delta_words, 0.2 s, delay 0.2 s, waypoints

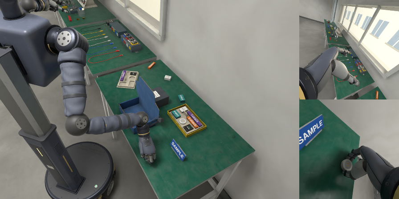R 4 936 536, -6 100 -2, 37 0 -93, 36, tips 15 19 125, 23 71 126, 6 71 125, -10 40 60, -21 39 54. L -531 433 1278, 75 50 42, 43 11 -90, 96, tips 15 12 123, 23 -106 124, 6 -106 125, -10 -40 67, -21 -39 60. Base. Camera 1753, 0 69 72, 100 -1 0

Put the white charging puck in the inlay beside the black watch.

R up 6 tipaway 0 close 14t501513497i499493499m500493498r500501497l500501498 L down 1t500500500i499500500m500500500r500500500l500501500 B500500500
